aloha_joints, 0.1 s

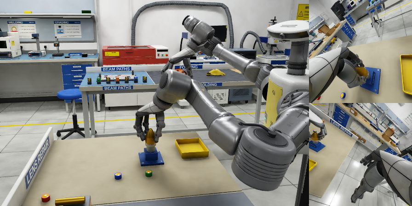R joints 100 61 -56 113 -94 90 -118, 509 -82 1043, 0 1 -100, 97 24 0, 104, tips 9 -10 133, 25 112 135, 7 113 135, -11 113 131. L joints 55 78 -38 132 77 -70 38, 567 248 908, 0 0 -100, -86 51 0, 30, tips 15 -28 134, 26 -72 136, 6 -75 136, -11 -66 131. Torso joints 523. Camera 395 1100 1282, 18 -94 -28, -98 -19 0
[0.965, 1.362, -0.662, 2.311, 1.347, -1.229, 0.664, 0.28, 0.015, -0.028, 0.134, 0.026, -0.072, 0.136, 0.006, -0.075, 0.136, -0.011, -0.066, 0.131, 1.746, 1.067, -0.975, 1.969, -1.641, 1.568, -2.063, 1.00, 0.009, -0.010, 0.133, 0.025, 0.112, 0.135, 0.007, 0.113, 0.135, -0.011, 0.113, 0.131, 0.523]

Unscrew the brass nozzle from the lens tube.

[1.035, 1.294, -0.754, 2.394, 1.100, -1.516, 1.227, 0.14, 0.017, -0.051, 0.127, 0.023, -0.057, 0.131, 0.006, -0.064, 0.132, -0.011, -0.066, 0.131, 1.747, 1.066, -0.975, 1.969, -1.641, 1.568, -2.061, 1.00, 0.009, -0.010, 0.133, 0.025, 0.112, 0.135, 0.007, 0.113, 0.135, -0.011, 0.113, 0.131, 0.523]
